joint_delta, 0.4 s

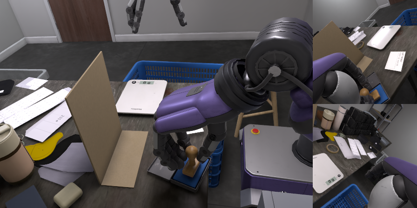R joints 103 21 -98 105 -120 68 -108, 753 27 208, 0 1 -100, 94 34 0, 168, tips 26 -19 216, 37 182 218, 7 183 219, -22 184 213, -49 181 180. L joints -8 44 26 131 57 -85 -1, 541 570 79, 0 1 -100, -96 28 1, 15, tips 26 -58 218, 37 -98 220, 7 -101 219, -22 -95 213, -48 -98 191. Torso joints 412. Camera 481 980 546, 26 -76 -60, -96 -25 -10

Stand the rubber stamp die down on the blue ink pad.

R502498501498502502499500t500500500m500500500r500500500 L501501501499500498499485t500495499i499503499m500502499 T498
